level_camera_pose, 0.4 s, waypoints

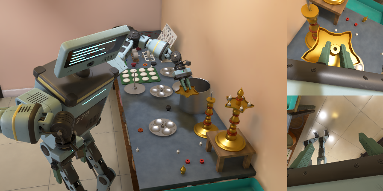R -266 787 727, 0 100 0, -55 0 -84, 110. L 268 891 1477, 31 69 -66, -91 1 -41, 22. Base. Camera 1169, 0 54 84, 100 0 0
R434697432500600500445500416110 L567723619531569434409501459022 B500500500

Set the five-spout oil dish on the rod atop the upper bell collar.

R433697432500600500445500416110 L591707617538568437414502449000
